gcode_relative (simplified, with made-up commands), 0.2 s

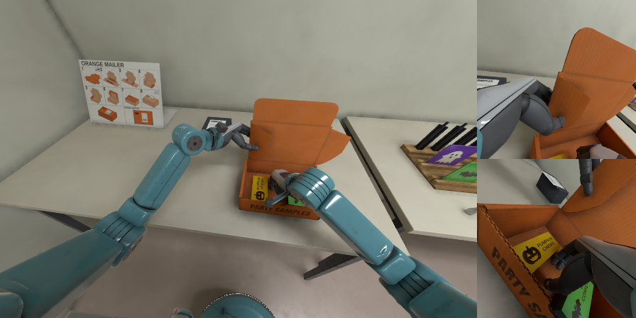R 480 -96 18, 0 1 -100, 98 19 0, 31, tips 15 24 124, 21 70 126, 4 70 125. L 576 -19 153, -4 -85 -53, -100 5 -1, 13, tips 12 -33 121, 21 -61 123, 4 -62 123. Base. Head 5 47. Camera 179 7 502, 68 6 -73, 9 -100 0

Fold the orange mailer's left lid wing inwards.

T1 G91 G1 X0.0 Y0.0 Z0.0 A0.0 B0.0 C0.0 S31.9
T1 M100 (index) 0.2 -0.9 0.0
T2 G91 G1 X0.0 Y0.0 Z0.0 A0.0 B0.0 C0.0 S12.0
T2 M100 (thumb) 1.0 0.4 -0.5
